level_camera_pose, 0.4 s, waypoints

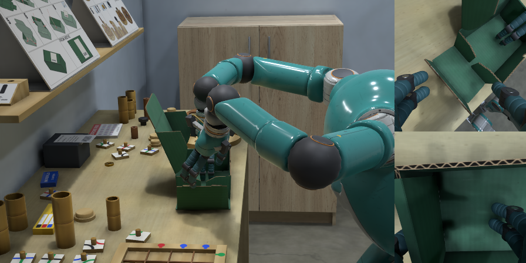R 12 615 1660, -1 100 2, -4 2 -100, 76, tips 0 -46 146, 12 49 146, -12 47 146. L 4 522 1401, -19 85 50, 71 -23 67, 85, tips 0 52 146, 12 -51 146, -12 -50 147. Base. Camera 635, -1 29 96, 100 3 0
R503654665499600502496502400076t500500500i500500500m500500500 L501630600481585550571477567085t500500500i500500500m500500500 B500500500

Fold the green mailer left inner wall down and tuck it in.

R504656665500600506496506400062t500503500i500495501m500497501 L501630598474589538524468592085
